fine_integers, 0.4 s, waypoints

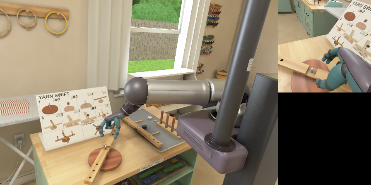R 428 355 906, -38 26 -89, 56 83 0, 53, tips 15 13 124, 24 80 125, 6 81 125, -10 40 66, -21 39 59. Camera -418 611 1479, 85 -40 -35, -40 -91 9
42751,35464,90637,-7786,-25681,-1922,5282,1509,1283,12419,2408,8034,12537,590,8095,12538,-975,4040,6568,-2150,3850,5927

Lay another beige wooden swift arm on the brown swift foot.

45304,30520,90859,-13716,-23532,-3225,5305,1516,1222,12417,2407,8015,12536,593,8079,12535,-977,4004,6607,-2104,3844,5924
